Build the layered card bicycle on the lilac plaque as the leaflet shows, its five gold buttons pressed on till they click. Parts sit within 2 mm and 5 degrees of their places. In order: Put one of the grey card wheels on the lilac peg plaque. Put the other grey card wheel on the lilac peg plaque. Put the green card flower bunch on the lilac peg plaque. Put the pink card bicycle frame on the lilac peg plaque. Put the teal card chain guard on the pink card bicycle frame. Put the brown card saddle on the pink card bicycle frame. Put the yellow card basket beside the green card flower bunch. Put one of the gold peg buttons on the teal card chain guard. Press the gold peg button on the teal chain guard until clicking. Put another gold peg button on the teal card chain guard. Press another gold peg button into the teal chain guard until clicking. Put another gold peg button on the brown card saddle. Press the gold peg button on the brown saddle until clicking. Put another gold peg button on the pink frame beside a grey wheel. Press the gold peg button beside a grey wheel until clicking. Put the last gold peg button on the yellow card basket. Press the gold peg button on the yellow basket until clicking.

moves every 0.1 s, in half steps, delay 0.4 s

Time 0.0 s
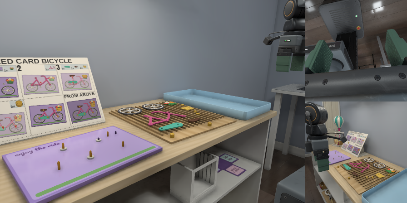C514 R619514430500600500582500557094e617440350

hold
B504500502
B516500506
B531500512
B544501518
B552501523
R498500500 B556501523
B557501522
B553501521
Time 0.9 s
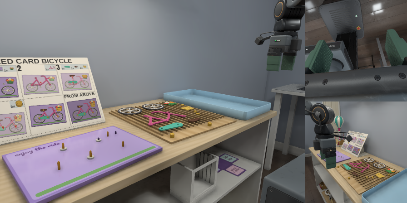C514 R613514436500600500581500558094e613440356

B543501517
B531501512
B516500505
hold
hold
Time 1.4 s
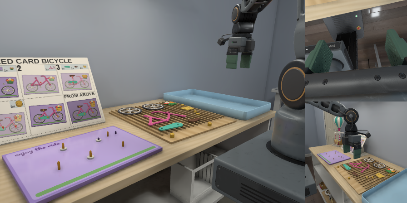C514 R583515460501600500575500566094e592440378

hold
hold
R475518517502506502460
R448534535504512502460
R428546548506514502460
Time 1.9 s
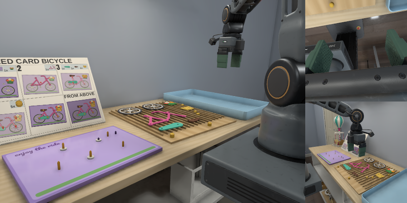C514 R578514464500600500574500567094e586440384

R423550552508516504500
R421552554508518506460
R419554554508518506460
R421552552508518504460
R421552552508518504460
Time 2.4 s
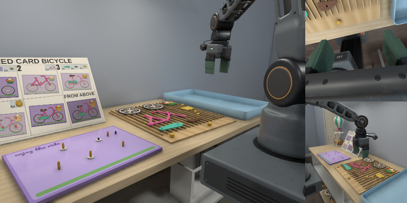C514 R567522472499600503580498560082e584441392

R421554554508518506463
R421554556510518505500
R421552554510518503500
R419552554508516504500
R419552554508516506500
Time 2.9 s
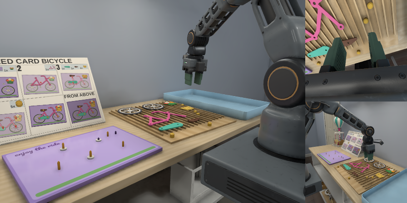C514 R545537487497599510589498545037e574449409

R421552554508518506500
R419550556508518504500
R421546556508518504500
R428534550508516504500
R440522539508512504500
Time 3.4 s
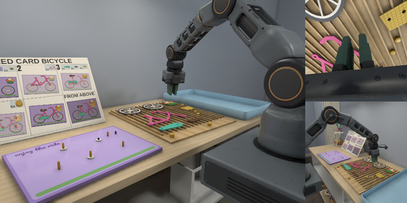C514 R525549500496598518595498532013e561464423

R465510524
R488504509502502502500
R500498502
hold
hold
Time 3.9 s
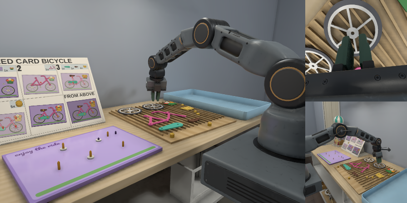C514 R504561514496597525599499516013e549486433

hold
R495506522504500500500
R490514543506500502500
R490526543506500502500
R494528532506500500500
R497526518504500500500
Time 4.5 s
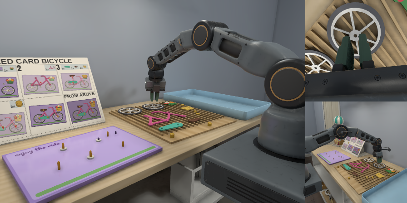C514 R504560515496597526599500516013e549487434

R498522506
R500514502
R500508500
R500504500
hold
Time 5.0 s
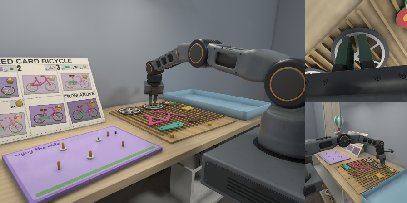C514 R501566523495595530599500516013e547502438

R500500500500500500487
hold
hold
hold
hold
hold
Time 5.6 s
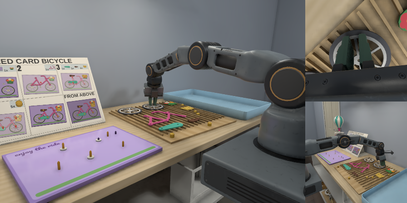C514 R501568524495595530599500516013e547503438

hold
R500490500
R500476500
R500456500
R500446500
R500462500
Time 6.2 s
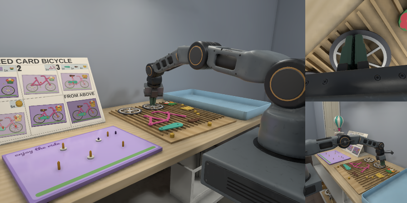C514 R501568524495595530599500516003e547503438

R500488500
hold
hold
R496496468
R491492432500498500500
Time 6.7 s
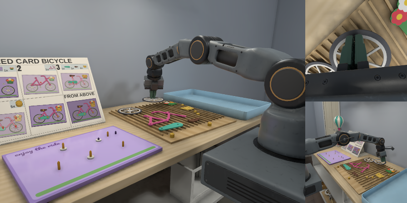C514 R501559524495595531599500516003e548499437

R487488407
R489494396498498500500
R488500390498496500500
R486500389
R486502391
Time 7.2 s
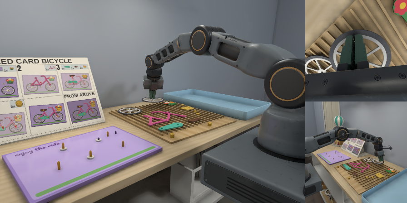C514 R501558519495595531599500516003e548488433

R488502390498498500500
R488500390498496500500
R487500393
R487502393500498498500
R487502393
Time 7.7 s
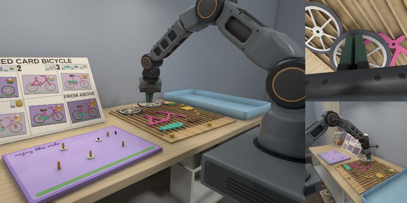C514 R497557487494595531598500519003e548467417

R487500393498496500500
R486500391
R487500393498498500500
R486500391
R487500393500496500500
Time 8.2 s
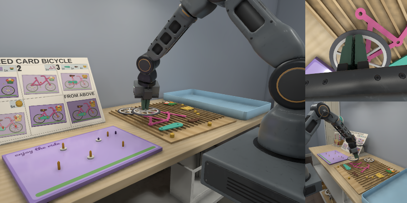C514 R494557460493595531598500521003e548456402

R487502393
R487508393498498500500
R487512397498498500500
R487520409
R490526426498498500500
